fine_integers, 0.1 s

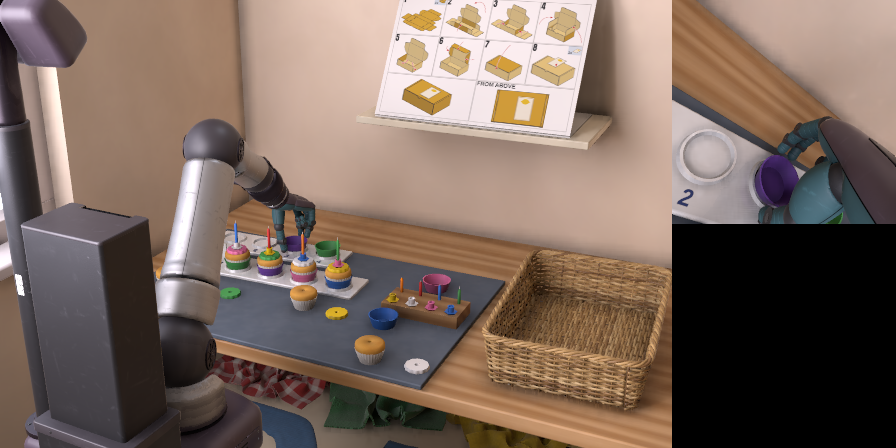R 718 197 43, 10 -5 -99, 99 -7 10, 61, tips 15 9 125, 23 85 126, 6 85 125, -10 41 64, -22 39 58. Camera -892 -821 830, 81 46 -37, 49 -87 -2
71845,19696,4339,22240,20627,575,6147,1536,859,12479,2347,8513,12572,626,8498,12546,-993,4091,6400,-2190,3920,5802

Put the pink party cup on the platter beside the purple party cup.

71809,19598,4347,22237,20625,575,6196,1554,757,12478,2344,8553,12571,621,8513,12549,-993,3993,6571,-2170,3926,5871
